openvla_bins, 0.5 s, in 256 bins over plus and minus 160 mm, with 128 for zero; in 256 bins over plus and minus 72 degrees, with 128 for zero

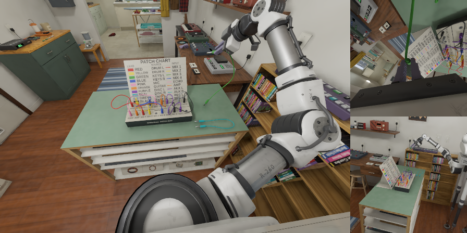R 204 -319 562, -32 0 95, -27 96 -9, 13. Base. Camera 1357, 0 -66 -75

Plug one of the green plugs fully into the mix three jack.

126 100 71 133 129 99 0 128 128 128
